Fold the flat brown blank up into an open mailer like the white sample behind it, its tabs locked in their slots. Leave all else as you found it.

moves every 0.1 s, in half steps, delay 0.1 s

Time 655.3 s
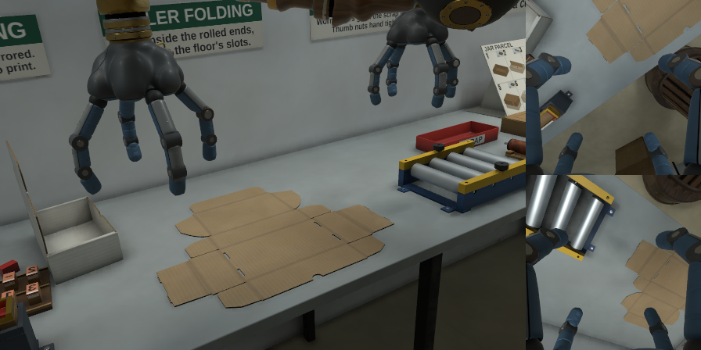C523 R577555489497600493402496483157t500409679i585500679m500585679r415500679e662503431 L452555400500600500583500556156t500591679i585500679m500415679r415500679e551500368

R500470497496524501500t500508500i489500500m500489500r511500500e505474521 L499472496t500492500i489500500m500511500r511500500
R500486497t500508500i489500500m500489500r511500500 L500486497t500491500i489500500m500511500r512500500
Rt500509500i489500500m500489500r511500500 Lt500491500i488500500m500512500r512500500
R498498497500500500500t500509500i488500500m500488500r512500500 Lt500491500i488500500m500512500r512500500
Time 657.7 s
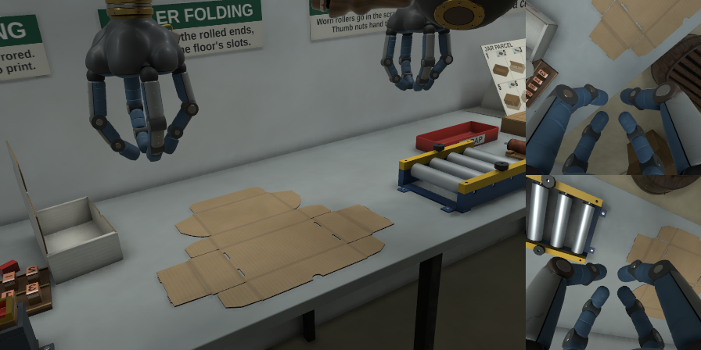C523 R578551488496600491400495494029t500473677i522500676m500522676r478500676e663500433 L451550401496600497588505546034t500528678i526500678m500474678r473500678e550501368

L500492507496516505500t500501500e490512490
L501492509495518506500m500499500e489516488
L501494512495522506500e489516488
L505494514495524506500e489516488
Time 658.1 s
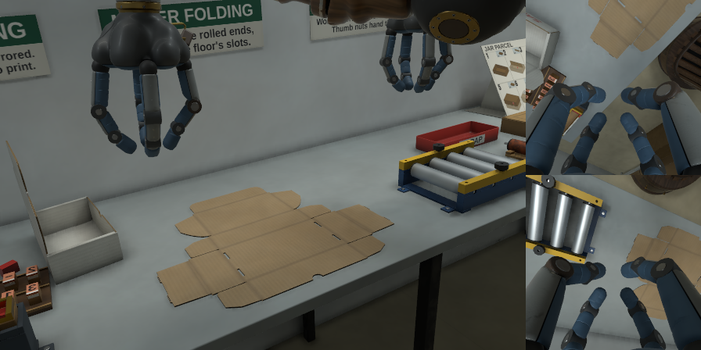C523 R578551488496600491400495494038t500471679i529500679m500529679r471500679e663500433 L451548404491599494594511533038t500529679i529500679m500471679r471500679e549504365

L507494512492524506500e491518487
L509496513490526507500e489518485
L511498515490528507500e490518483
L515500517490530507500e491518481
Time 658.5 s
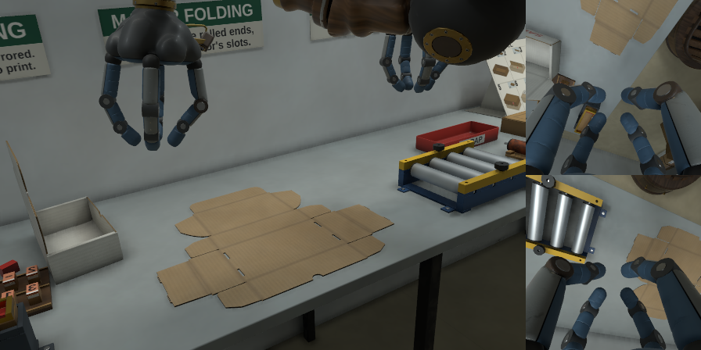C523 R578551489496600491400495494038t500471679i529500679m500529679r471500679e663500433 L453548408484598489598517513038t500529679i529500679m500471679r471500679e548508361

L518502514488530507500e490520480
L519504513486532508500e490522480
L522506513488534507500e489522478
L525510514486534505500e488522477
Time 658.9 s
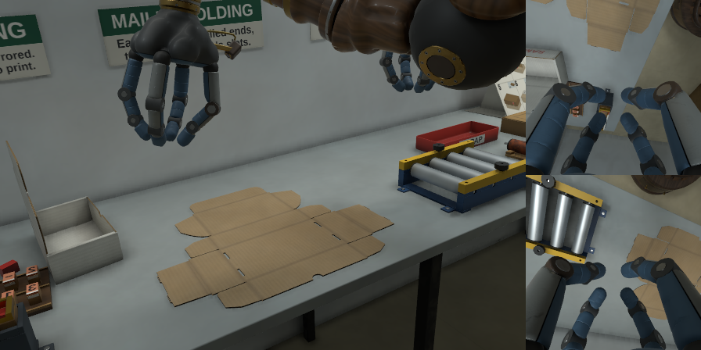C523 R578552488496600491400495494038t500471679i529500679m500529679r471500679e663500433 L456548412475596484596523487038t500529679i529500679m500471679r471500679e546514356

L524512512486532505500e484520477
L521516512488532504500e481520477
L518518514493532500500e476520478
L515520517496528498500e470518480
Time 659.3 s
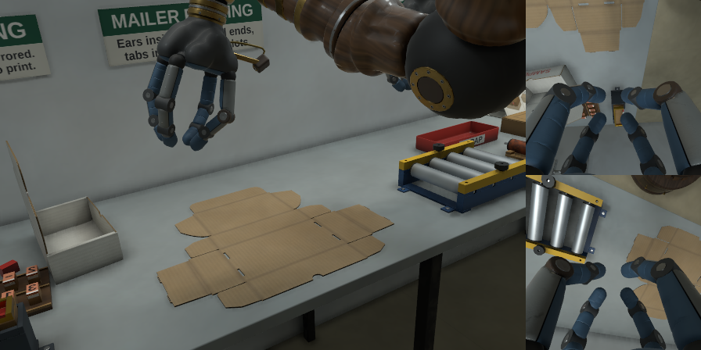C523 R578551489496600491400495494038t500471679i529500679m500529679r471500679e663500433 L461551415468593482589523461038t500529679i529500679m500471679r471500679e544519350

L506520518502524496500e464516482
L499518518509520491500e462512485
L494514519513514488500e460510489
L491510519515510487500e459508491
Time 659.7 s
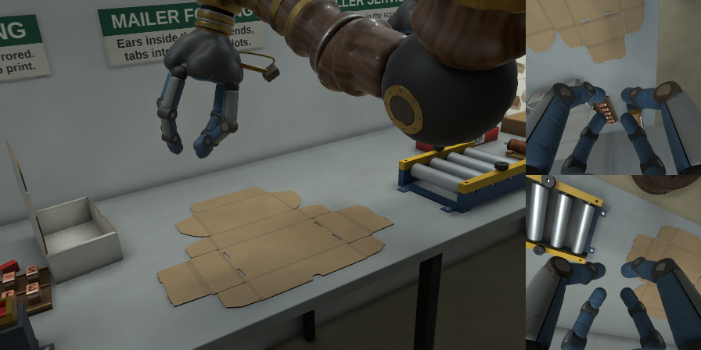C523 R578551488496600491400495494038t500471679i529500679m500529679r471500679e663500433 L462556421469594489582521446038t500529679i529500679m500471679r471500679e537523344

L489508515517508485500e459506491
L489504515518508484500e460504489
L489500515518506484500e460504489
R499498496 L491500514518506484500e462504488
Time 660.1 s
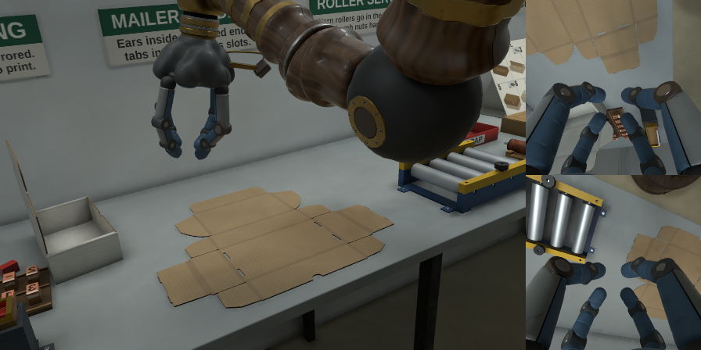C523 R578551489496600491400495494038t500471679i529500679m500529679r471500679e663500433 L461558425478598502580519443038t500529679i529500679m500471679r471500679e528525341

L495500514518506484500e462504485
L498500511520506483500e463506483
L500498507519506481500e463506483
L502498506517506480500e464504482
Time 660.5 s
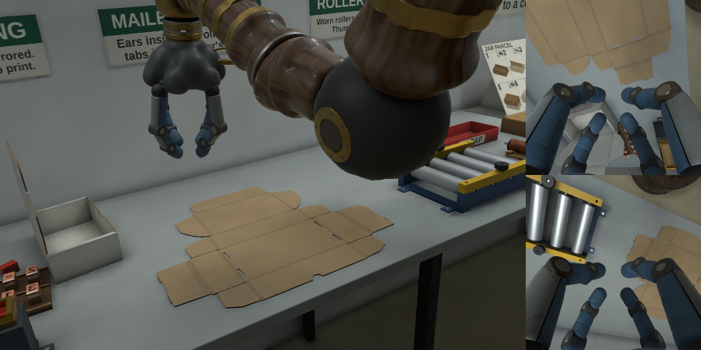C523 R577552488496600491400495494038t500471679i529500679m500529679r471500679e663500433 L461559429490598516580517442038t500529679i529500679m500471679r471500679e521527336

L505496504517508480500e466504480
L510494503517508480500e466506478
L513492501517506480500e468506476
L515492497516506478500e470506475
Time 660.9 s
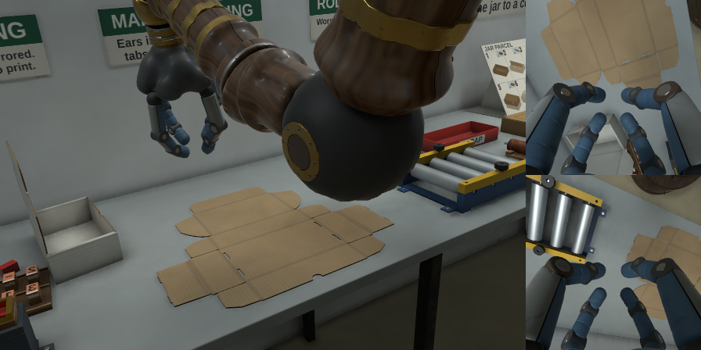C523 R577551488496600491400495494038t500471679i529500679m500529679r471500679e663500433 L463558431505596528579513440038t500529679i529500679m500471679r471500679e514529331

L518490494518508477500e471504474
L521488492517508475500e474504474
L525486490515506477500e476504473
L526484488515506477500e476506473
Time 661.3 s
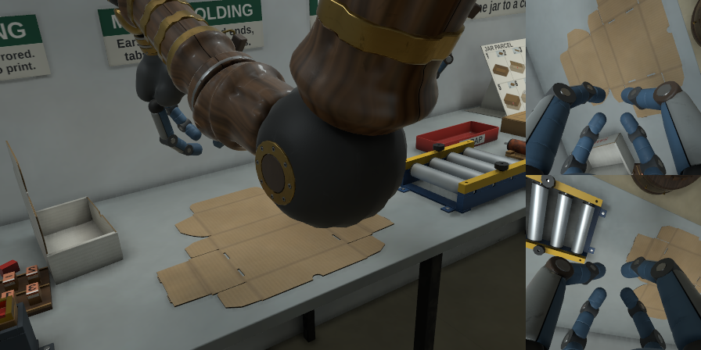C523 R577551488496600491400495494038t500471679i529500679m500529679r471500679e663500433 L469556431522589539577508437038t500529679i529500679m500471679r471500679e508531324

L527482486516508474500e478506474
L530480483514508472500e480504473
L530474483516508474500e480504473
L527468483516508474500e481502474
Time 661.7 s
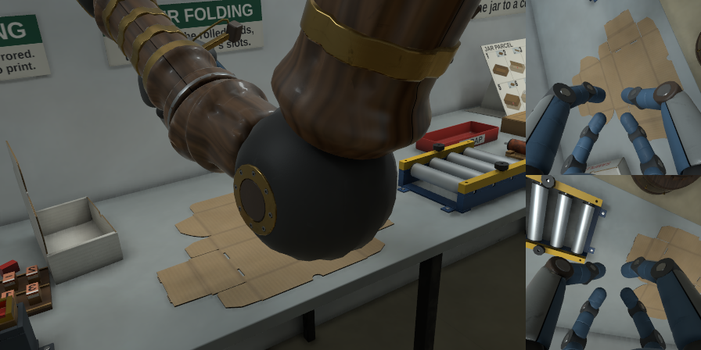C523 R577551488496600491400495494038t500471679i529500679m500529679r471500679e663500433 L476552429540579546574502433038t500529679i529500679m500471679r471500679e505532317

L524464482515506477500e482500479
L520458483513506481500e479498481
L514454485511506485500e471496487
L505446489510506490500e464492492
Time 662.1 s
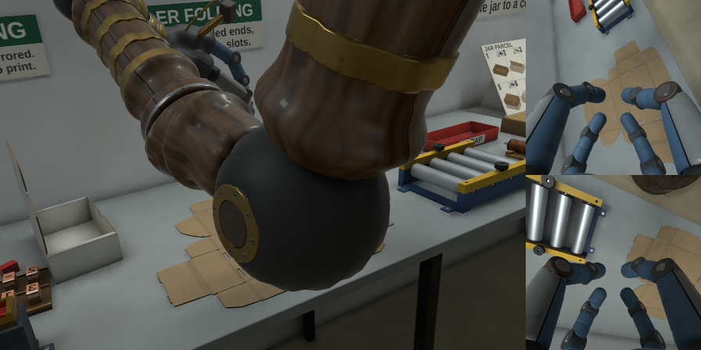C523 R578551488496600491400495494038t500471679i529500679m500529679r471500679e663500433 L482543426554566552571498430038t500529679i529500679m500471679r471500679e502533310

L497444492508506497500e458486496
L488442494505506504500e448480501
L480440493503506510500e441474501
L474442492502504516500e433470500
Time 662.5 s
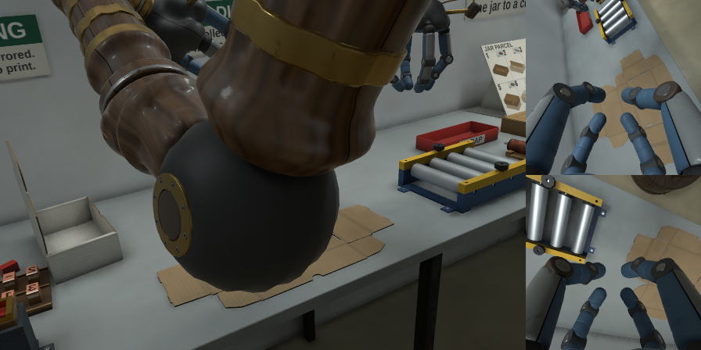C523 R577551488496600491400495494038t500471679i529500679m500529679r471500679e663500433 L481531425555564553568502427038t500529679i529500679m500471679r471500679e494531308

L471448491500504520500e428466496
L470456490497502522500e426462494
L475462489497502522500e430460492
L479472488497504522500e433460490
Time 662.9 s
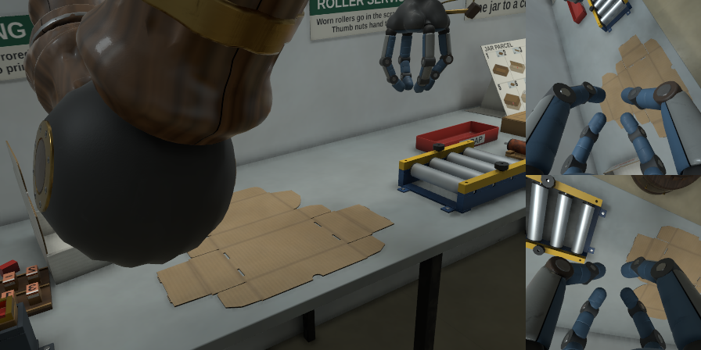C523 R577551488496600491400495494038t500471679i529500679m500529679r471500679e663500433 L475520423545573551566511425038t500529679i529500679m500471679r471500679e479524306

L485480489495504521500e436458487
L492488489495504516500e439458485
L496498488495504514500e444460481
L501506487495504511500e449462481
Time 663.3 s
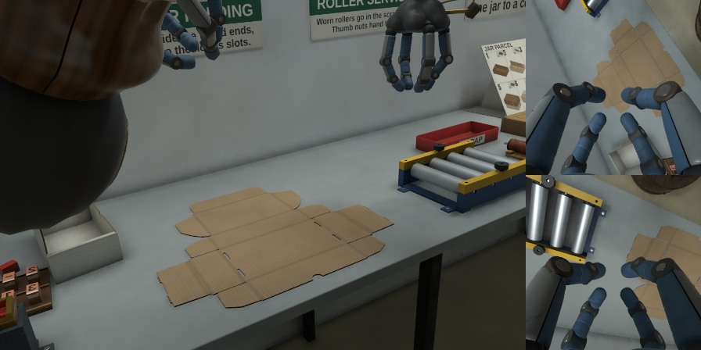C523 R577551488496600491400495494038t500471679i529500679m500529679r471500679e663500433 L472517421535581546561517423038t500529679i529500679m500471679r471500679e466516302

L502512486495504511500e454462481
L503516483494504509500e457462482
L501520482493504508500e460462482
L501526477492504506500e461464481
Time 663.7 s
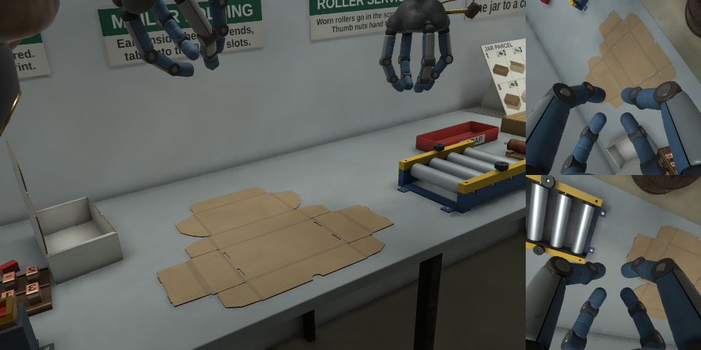C523 R577551488496600491400495494038t500471679i529500679m500529679r471500679e663500433 L472521418530586541558518420038t500529679i529500679m500471679r471500679e456508296

L501528474492504506500e463464480
L497530472492504506500e467464479
L496532471491502504500e470466480
L496532468491500504500e473468480
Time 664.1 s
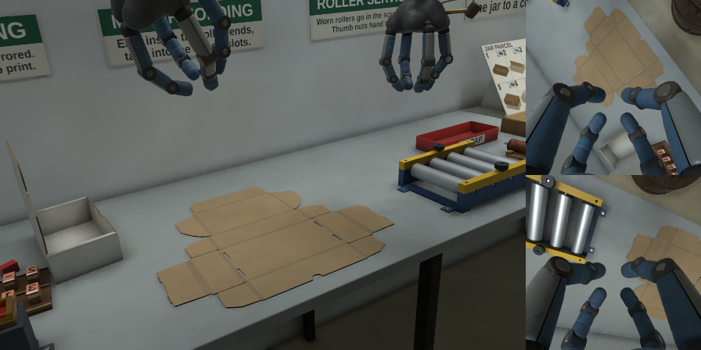C523 R577551488496600491400495494038t500471679i529500679m500529679r471500679e663500433 L471528413526590535555516418038t500529679i529500679m500471679r471500679e448501291

L497532465491500504500e475468479
L494532465490502503500e476468480
L493532463491500501500e479472481
L493532463491500501500e481474481
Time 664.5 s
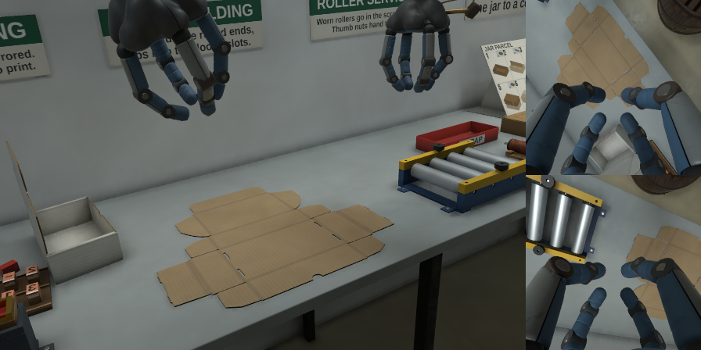C523 R577551488496600491400495494038t500471679i529500679m500529679r471500679e663500433 L470536406524593528554511417038t500529679i529500679m500471679r471500679e443494285

L493530463491500501500e481474484
L493528463491500501500e484476485
L491526464492498503500e488478487
L492524466492498503500e487478489
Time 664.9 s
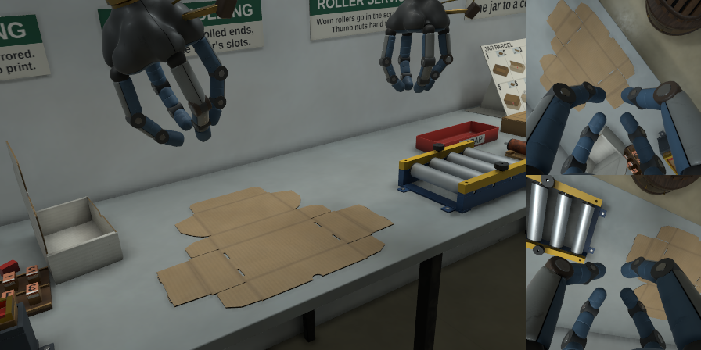C523 R577551488496600491400495494038t500471679i529500679m500529679r471500679e663500433 L469543398523595523555507417038t500529679i529500679m500471679r471500679e439489279

L495522469493500500500e489480491
L494520472493500500500e491484491
L494518472e492486493
L497516475496498501500e492488493
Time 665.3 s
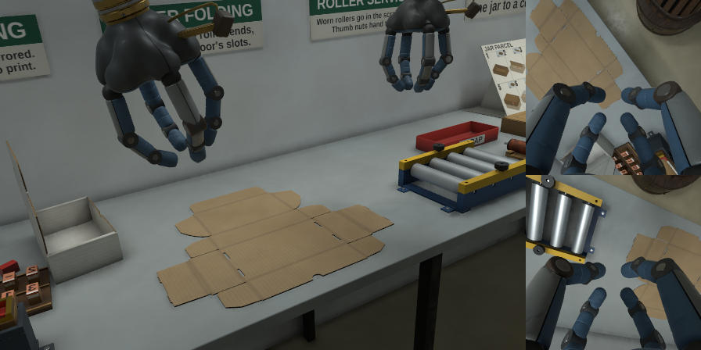C523 R577551488496600491400495494038t500471679i529500679m500529679r471500679e663500433 L467548391522596518555503417038t500529679i529500679m500471679r471500679e437484275

L496512478496498501500e493488498
L497508482496500501500e496490501
L499506486497500500500e497494502
L500504490e498496504
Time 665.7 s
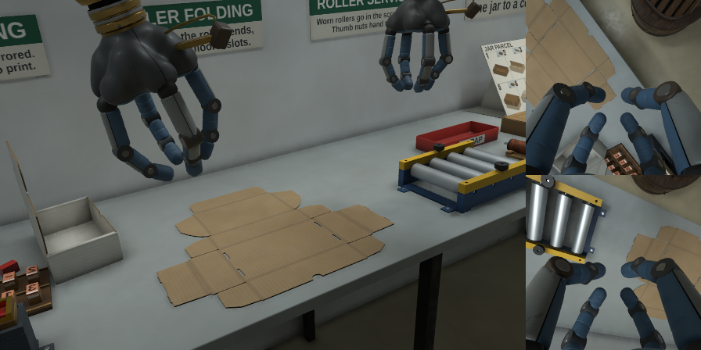C523 R577551488496600491400495494038t500471679i529500679m500529679r471500679e663500433 L467551387521597515556501417038t500529679i529500679m500471679r471500679e436482273

L501502494
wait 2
L500498497
hold
B502501499
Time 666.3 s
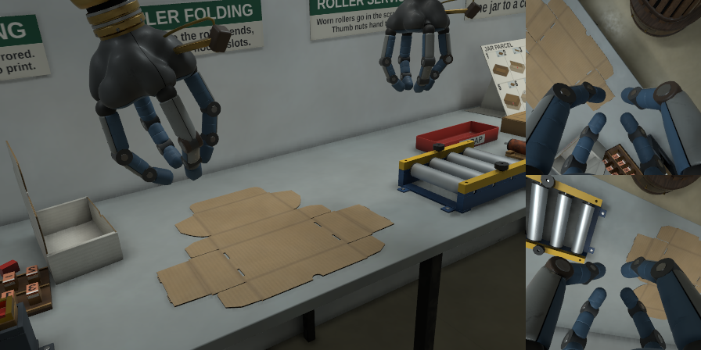C523 R577551488496600491400495494038t500471679i529500679m500529679r471500679e663500433 L466552386522596515556500417038t500529679i529500679m500471679r471500679e436482272

B509505495
B519511490
B528516486
B534520483
